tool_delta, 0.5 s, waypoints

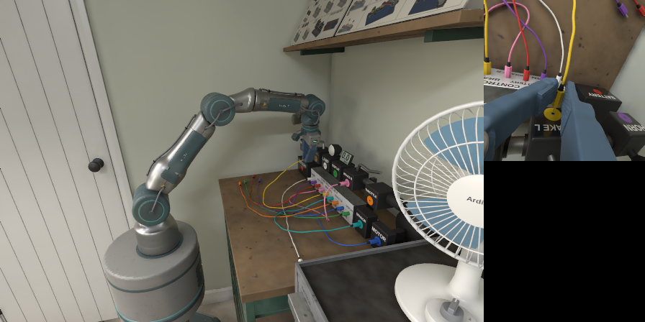R 256 415 1087, -2 97 26, -15 -26 95, 11. Base. Camera 568, -3 35 94, 100 7 0

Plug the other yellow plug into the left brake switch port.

R488500500500500500494
